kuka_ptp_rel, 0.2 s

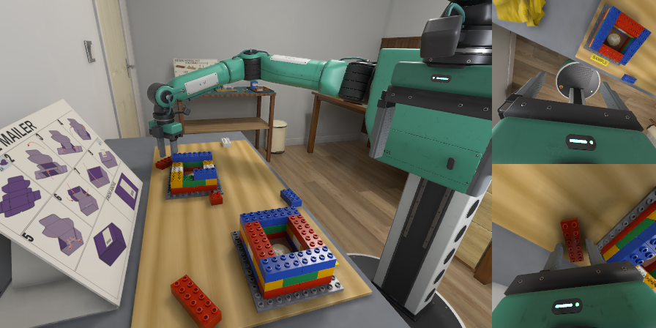R joints 103 65 -117 77 -81 77 -20, 617 -562 42, 0 0 -100, -49 87 0, 46. L joints 108 40 -83 118 -69 100 -99, 454 133 260, 0 0 -100, 0 -100 0, 110. Torso joints 522. Base. Camera 799 264 389, -47 -77 -42, -86 51 3

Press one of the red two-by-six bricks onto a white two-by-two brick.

R: PTP_REL {A1 -1.15, A2 -0.16, A3 -0.02, A4 -0.22, A5 -0.10, A6 -1.10, A7 -0.04}
